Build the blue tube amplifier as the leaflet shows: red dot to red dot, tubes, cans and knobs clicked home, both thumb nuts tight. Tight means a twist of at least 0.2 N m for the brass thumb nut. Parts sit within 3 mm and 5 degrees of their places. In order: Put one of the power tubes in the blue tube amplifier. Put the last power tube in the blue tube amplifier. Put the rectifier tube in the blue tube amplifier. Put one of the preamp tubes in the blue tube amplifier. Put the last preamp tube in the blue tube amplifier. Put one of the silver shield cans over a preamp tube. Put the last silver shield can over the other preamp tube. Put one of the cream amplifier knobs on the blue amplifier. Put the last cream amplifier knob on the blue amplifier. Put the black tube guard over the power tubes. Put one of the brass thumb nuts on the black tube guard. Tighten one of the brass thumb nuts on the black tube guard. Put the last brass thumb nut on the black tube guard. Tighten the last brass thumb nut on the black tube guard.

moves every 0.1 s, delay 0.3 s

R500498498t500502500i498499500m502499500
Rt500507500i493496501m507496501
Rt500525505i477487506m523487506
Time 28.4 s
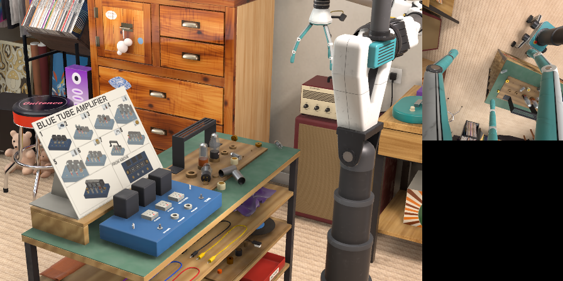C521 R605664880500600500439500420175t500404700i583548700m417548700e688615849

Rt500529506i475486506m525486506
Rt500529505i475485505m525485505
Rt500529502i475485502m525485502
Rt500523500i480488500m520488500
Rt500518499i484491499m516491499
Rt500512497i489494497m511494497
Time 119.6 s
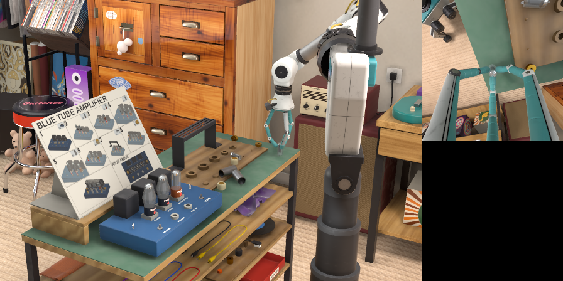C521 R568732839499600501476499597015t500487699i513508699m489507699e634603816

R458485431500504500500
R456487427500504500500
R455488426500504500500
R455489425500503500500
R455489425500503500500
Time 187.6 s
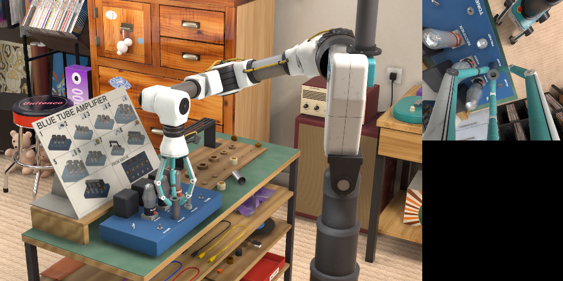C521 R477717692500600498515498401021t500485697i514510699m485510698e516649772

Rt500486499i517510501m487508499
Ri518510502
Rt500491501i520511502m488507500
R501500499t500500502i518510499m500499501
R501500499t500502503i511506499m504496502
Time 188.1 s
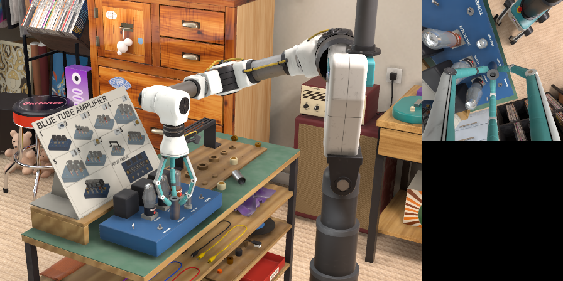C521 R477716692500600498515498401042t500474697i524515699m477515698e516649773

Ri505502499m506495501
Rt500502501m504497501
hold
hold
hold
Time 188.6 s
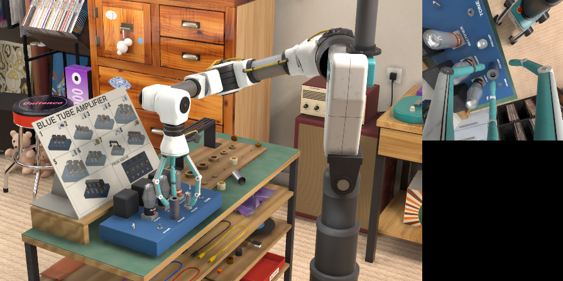C521 R477716692500600499515499401059t500472700i543526699m475515699e516649773

R501488499
R502477501500502500500
R507468510500506500500
R513468523500512500500
R523480540501516500500
R530495555501517500500
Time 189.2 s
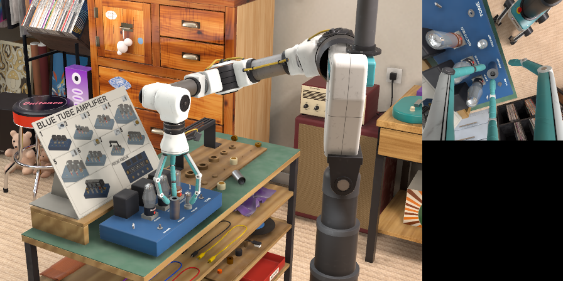C521 R478713692500600499514499401056t500473700i543525699m477513700e516647774

R535508564501518500500
R537513568500518499500
R538515569500518499500
R538515568501518499500e565492557
R539515568501518499500
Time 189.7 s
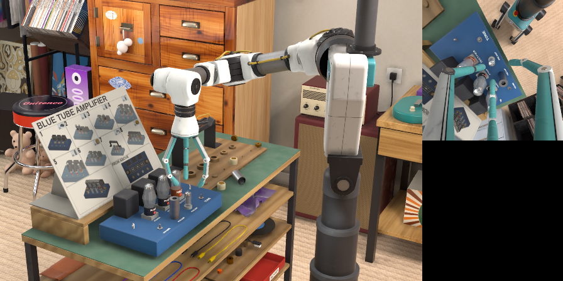C521 R487708711499600499493499400056t500473700i543525699m477513700e529646793

R538515568501518499500
R538515568501517499500
R538515568501517500500
R538514568501517500500
R538514569501518500500
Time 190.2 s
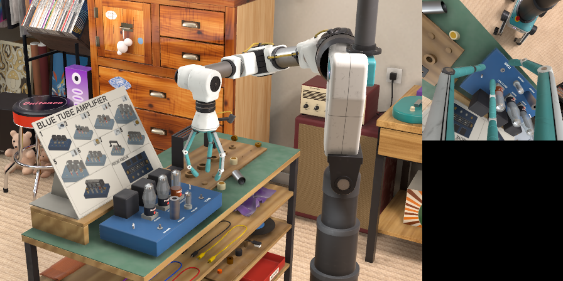C521 R500714736500600499471499404056t500473700i543525699m477513700e550643810

R538514569500518500500
R537515568500518500500
R536514566501517500500
R533514560501516500500
R524516543501512500500
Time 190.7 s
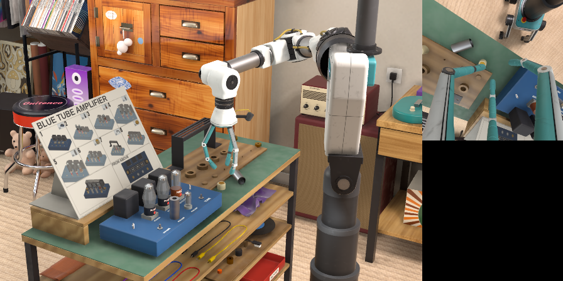C521 R515721764500600500449499414056t500473700i543525699m477513700e579633823

R515517526500508500500
R507514511
hold
hold
hold
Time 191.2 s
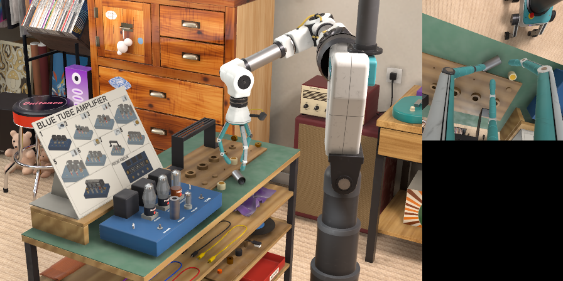C521 R526728786500600500432500426056t500473700i543525699m477513700e598621825

hold
R501507499501500500500
R501516499
R501523500
R501524500
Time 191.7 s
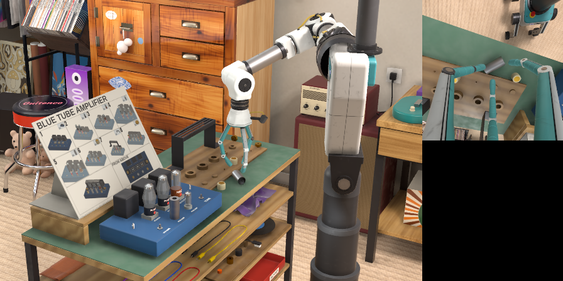C521 R527730787500600500432500427056t500473700i543525699m477513700e598621825

R500523500
R501520499
R501514498
hold
hold
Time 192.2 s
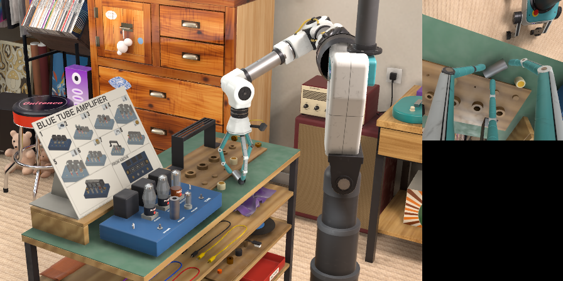C521 R527739787500600500432500427056t500473700i543525699m477513700e596625825

hold
hold
Rt500504500m505497500
hold
hold
hold
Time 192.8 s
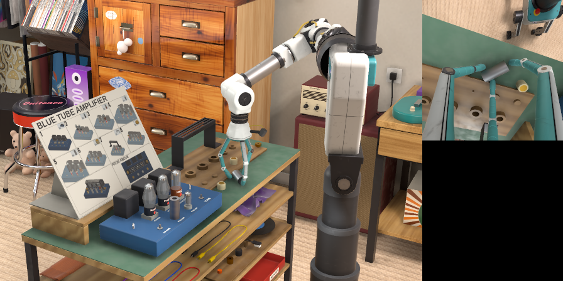C521 R527741787500600500432500427056t500473700i543525699m477513700e595626825

Rt500502499
Rt500503499m500500499
Rt500504499
hold
Rt500503500m500498499
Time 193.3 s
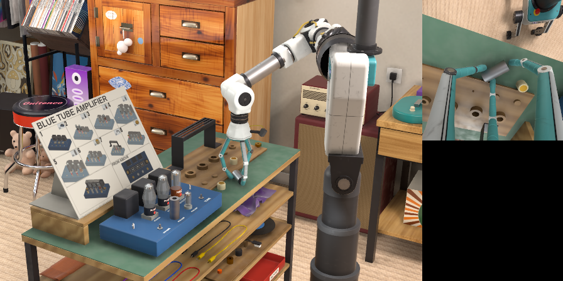C521 R527741787500600500432500427050t500477699i543525699m481511700e595626825

Rt500501501m501497500
hold
hold
hold
R501497498500501499500t500499500m501500500
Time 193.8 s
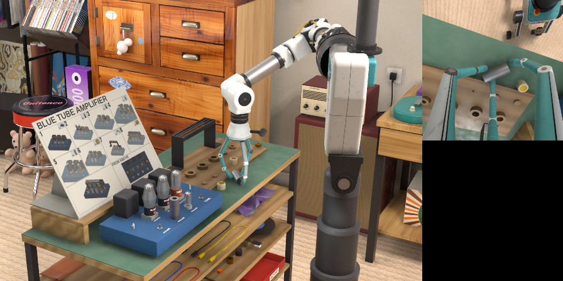C521 R527741787500600500432500427050t500479700i543525699m480512699e595626825

R501494498
R501491496
R502489495500500500500t500499500
R503486493
R503485491
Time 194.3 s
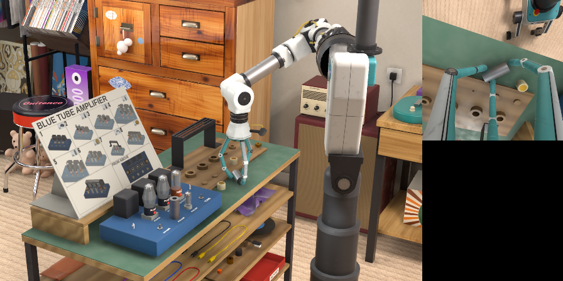C521 R527740787501600500431501428051t500478700i543525699m480512700e595626825

R503485489
R504486488
R504487487
R504490487
R504492486
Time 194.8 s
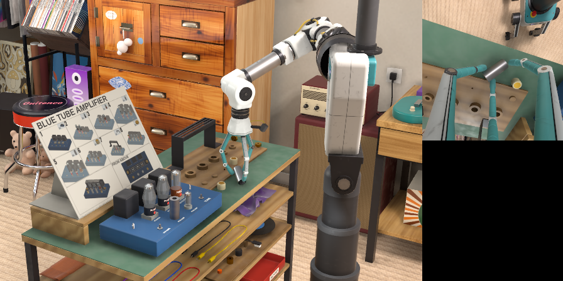C521 R528735784500600500431500427051t500477700i543525699m480512700e596625825

R505494486
R505495486
R505496486
R504498486
R504498486
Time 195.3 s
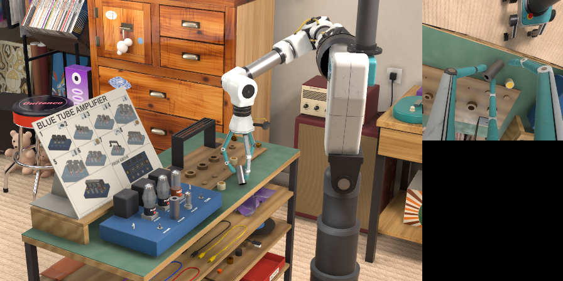C521 R529732779500600500431500427051t500477700i543525699m480512700e596625825

R504499488
R504500490
R503500493
hold
R501499497
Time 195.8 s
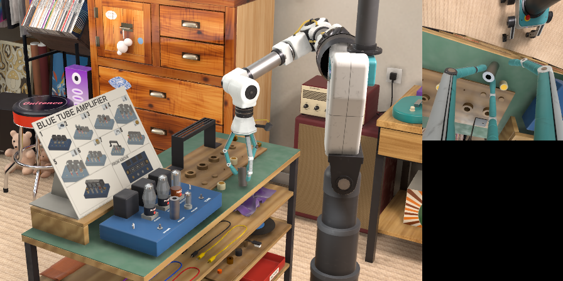C521 R530732775500600500431500427051t500477700i543525699m480512700e595626825

hold
hold
hold
hold
hold
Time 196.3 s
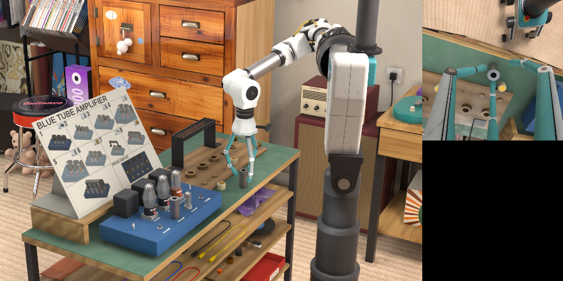C521 R531732773500600500431500427051t500477700i543525699m480512700e594626825

hold
hold
Rt500499500i497498500m499501500
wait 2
Rt500499500i498498500m499500500
Ri498498500m499500500
Ri498499500
Rt500499500i498499500m499501500
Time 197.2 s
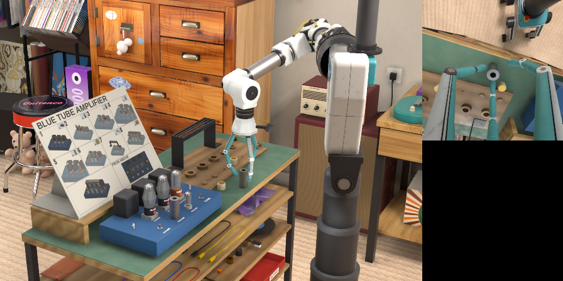C521 R531732773500600500431500427050t500475700i539522699m479512700e594626825

Ri498499500
Ri498499500m499501500
Rt500499500i498499500m499500500
Ri498499500
Ri498499500
Rt500499500i498499500
Ri498499500
Rt500501499i498499500m501500500
R500496498i493496500
R499493498i490494500
R499493498i490494500
Rt500502500i500500499m502499500
Ri503502500m502499500
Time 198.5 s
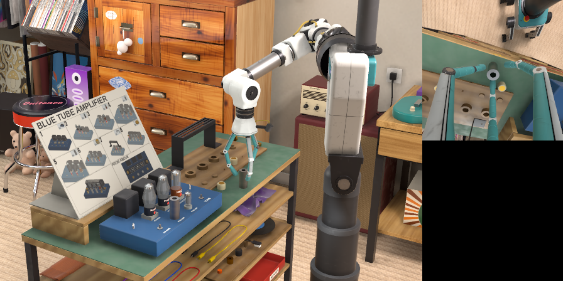C521 R531732773500600500431500427044t500474700i529517700m478513700e594626825

Rt500499500i497499500m499500500
Rt500499500m499500500
hold
Rt500503500i499499500m503498500
Rt500505500i496497500m505497500
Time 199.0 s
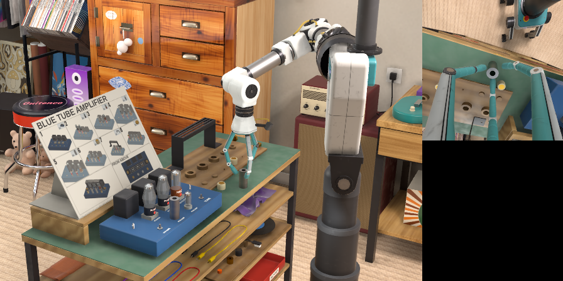C521 R530731773500600500431500427040t500475700i525515699m479512700e594626825

Rt500505500m505497500
Rt500505500m505497500
Rt500505500i496498500m505497500
Rt500505500i496498500m505497500
Rt500501500i499500500m502499499
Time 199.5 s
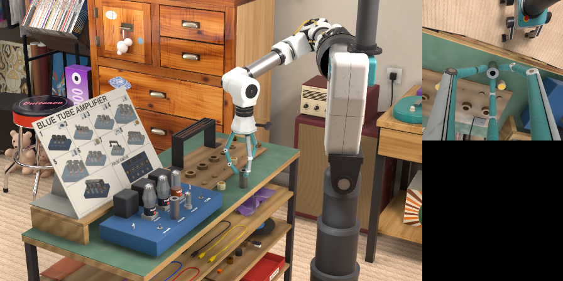C521 R530731773500600500431500427027t500480700i519511699m484509700e594626825

Rt500508497i490494496m512493495
Rt500516494i480488492m521487491
Rt500521492i474485489m527484488
hold
Rm526484488
hold
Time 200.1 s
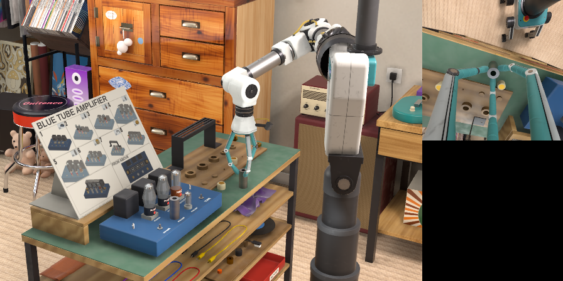C521 R530731773500600500431500427023t500483699i517510699m486509700e594626825

hold
R501486498500499501500
R498473495500497501500
R487464479500492501500
R475463459499487500500e467515497
R463466443499484500500e444528492
R456468434500482500500e427533485
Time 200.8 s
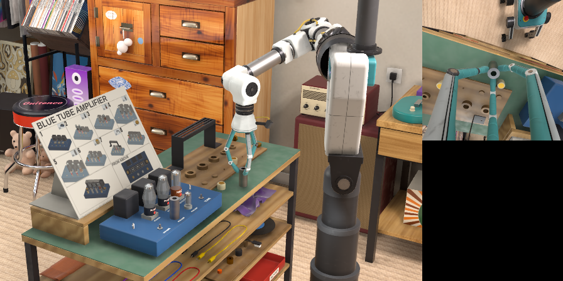C521 R530728773500600500432500427022t500484699i517510699m486509699e595625825

R455469431500482500500e420532478
R455469430500481501500
R454469430500481501500
R454469429500481501500
R454469429500481501500
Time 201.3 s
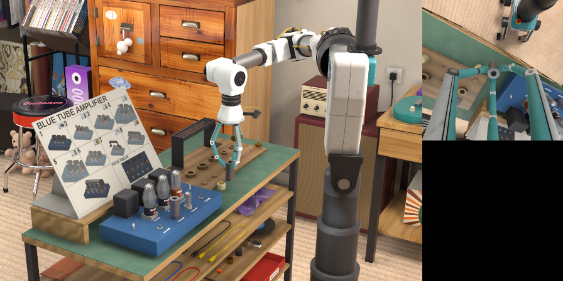C521 R517715753500600499448499414022t500484699i517510699m486509699e573635821

R455469429500482501500
R457470431500482501500
R460474437499484501500
R470487452499487501500t500518494i474485489m526483488
R481499469499491501500
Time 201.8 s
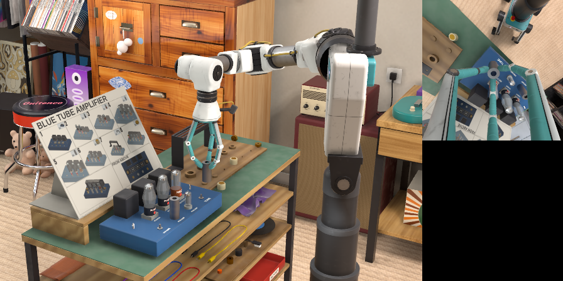C521 R496702723499600499474499403022t500484699i517510699m486509699e534642798

R492505484
R497504493
R500502497500499501500
Re501497502
R501499499
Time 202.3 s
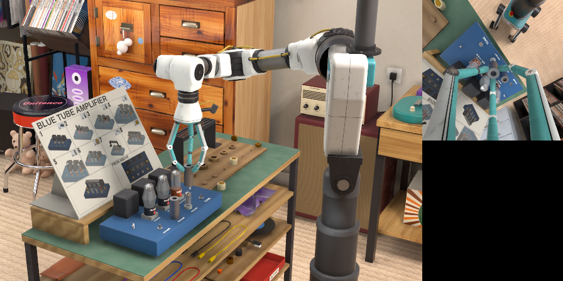C521 R486699707499600498489498401022t500484699i517510699m486509700e523643787

hold
hold
R501501499501500500500
R501504499502500500500
R501512499
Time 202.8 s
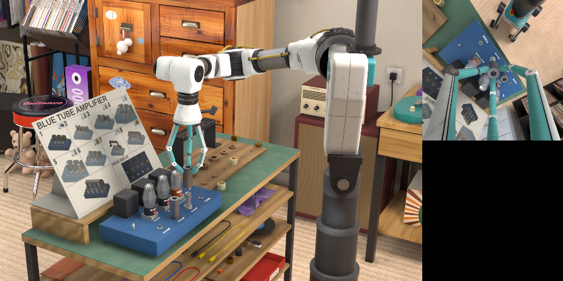C521 R486699707498600498489498401022t500484699i517510699m486509700e523642788

R501520498
R501527498
R501529499
R501529499
R501526499
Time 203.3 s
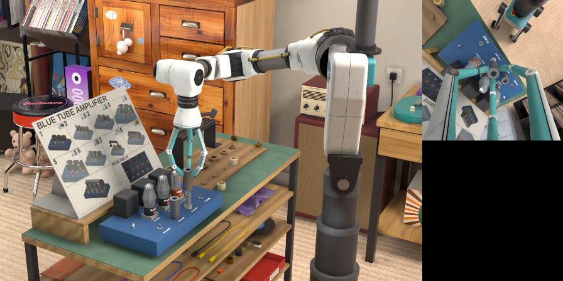C521 R486703707499600500489499401022t500484699i517510699m486509700e524644787

R501521499
R501516499
hold
hold
hold
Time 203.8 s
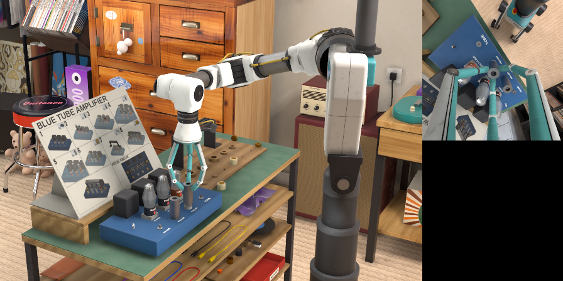C521 R486714707499600500489499401022t500484699i517510699m486509700e525649787

R501499498
R501495499
hold
R501495499t500515495i479487491m523487490
Rt500512496i483489493m520489492
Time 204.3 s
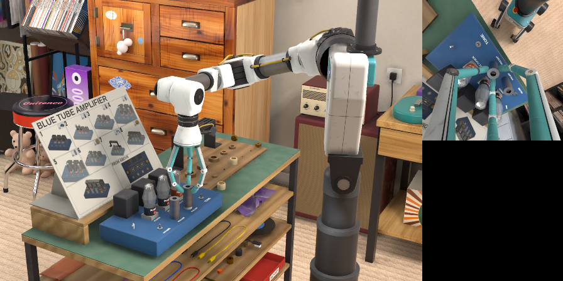C521 R486715707498600499489499401022t500484699i517510699m486508699e525649787

hold
Rm519489492
hold
R501499498
hold
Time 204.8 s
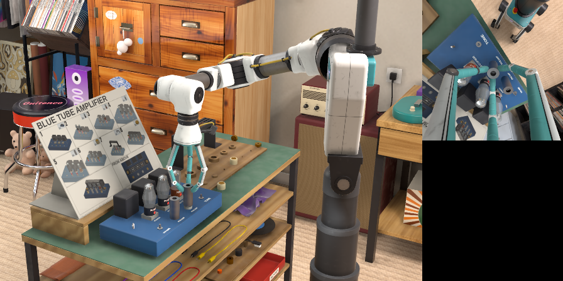C521 R486714707499600500489499401023t500483699i517510699m486508699e525648787

R500500497
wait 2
R501502499
R501505499
R501505499
hold
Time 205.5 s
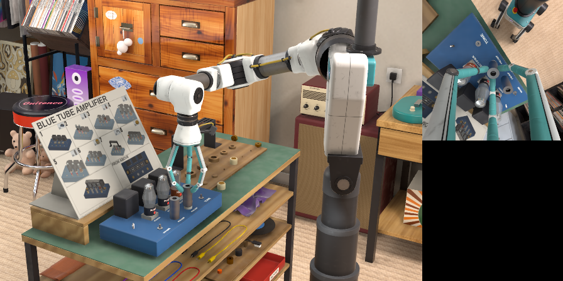C521 R485714707499600500489499401023t500483699i517510699m486508699e525648787

Ri482490493
R501500499501500500500m519488492
hold
R501499499
Rt500516495i478488491m523486490
R501500498t500526490i466481484m534480482
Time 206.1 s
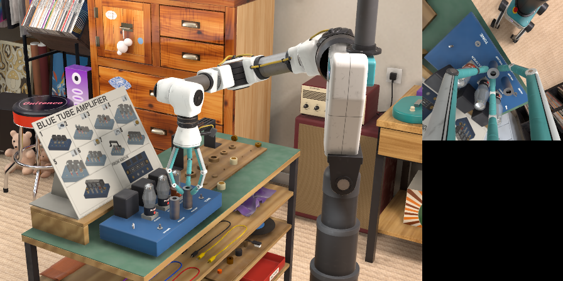C521 R485716707499600500489500401023t500483699i517510699m486508699e525649786

R501502498t500528489i463479482m537478480
R501505498t500528489m538478480
R501507499i463478481m538478479
R501508499
R501511499t500532487i459476478m542475476
